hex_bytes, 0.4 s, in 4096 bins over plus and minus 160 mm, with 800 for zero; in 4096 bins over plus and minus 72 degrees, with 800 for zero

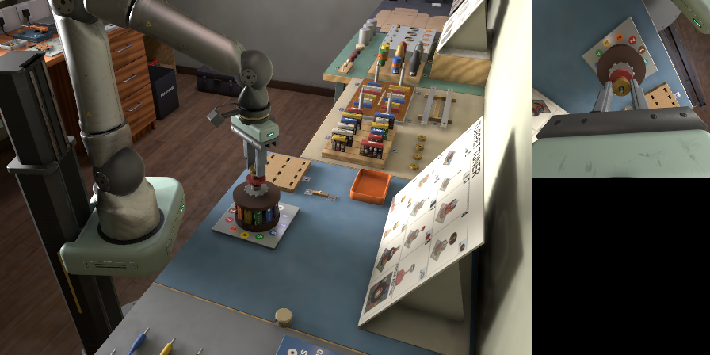R -28 546 836, 0 100 0, -59 0 81, 29. Base. Camera 703, 0 57 82, 100 1 0

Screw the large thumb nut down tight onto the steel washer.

8008008008008008D2D42800800800
